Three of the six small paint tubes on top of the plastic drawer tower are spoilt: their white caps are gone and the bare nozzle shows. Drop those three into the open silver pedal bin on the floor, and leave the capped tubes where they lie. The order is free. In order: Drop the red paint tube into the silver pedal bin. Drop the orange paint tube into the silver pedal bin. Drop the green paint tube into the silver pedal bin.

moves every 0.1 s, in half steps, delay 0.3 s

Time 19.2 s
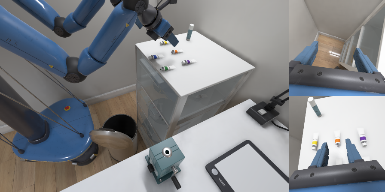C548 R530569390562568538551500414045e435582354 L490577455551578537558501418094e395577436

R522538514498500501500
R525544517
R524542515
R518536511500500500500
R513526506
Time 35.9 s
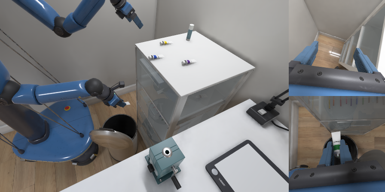C548 R473657373541586531559501419020e370599340 L490577455551578537558501418094e395577436

R482600510499500498500
R483600506
R480602498497502499500
R480600492496506501500
R478592486496508506500
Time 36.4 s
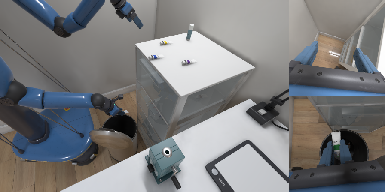C548 R468685377541586531561500421020e375599340 L490577455551578537558501418094e395577436

R478578484495508510500
R480556486495506510500
R488534489496506508526
R494516494
hold
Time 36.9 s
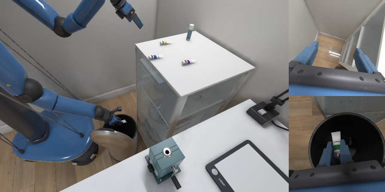C548 R463712375540588527557499418020e390599344 L490577455551578537558501418094e395577436

R497500499501500502500
hold
hold
hold
hold
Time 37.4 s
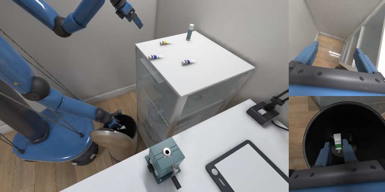C548 R461716373537590524555500416039e395599346 L490577455551578537558501418094e395577436

hold
R504484505502498499540
R505464509502498499540
R506436513503498497540
R508414512506498492540
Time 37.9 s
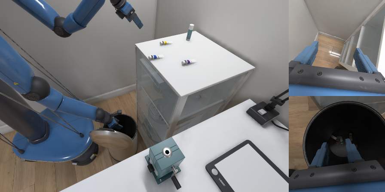C548 R461716373537590524555500416046e395599346 L490577455551578537558501418094e395577436

R506402513507500489540
R505398513507500485500
R505400515511500482500
R504404518512500479500
R502412518514500478500
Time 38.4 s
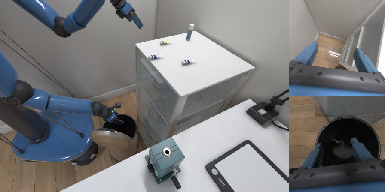C548 R463698376541587528556501417082e377599340 L490577455551578537558501418094e395577436

R502424518514500480500
R503444514510500486500
R503464509507500489500
R502484506
R501496502
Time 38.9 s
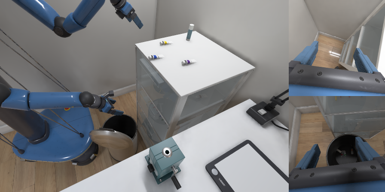C548 R463673381555575537556500417093e362597335 L490577455551578537558501418094e395577436

hold
hold
hold
hold
hold
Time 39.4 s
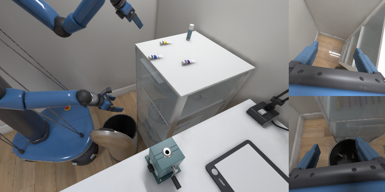C548 R464668382559571539556500417093e360596334 L490577455551578537558501418094e395577436

hold
hold
hold
hold
hold
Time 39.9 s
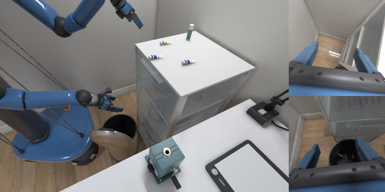C548 R464668382559571539556500417093e360596334 L490577455551578537558501418094e395577436

done
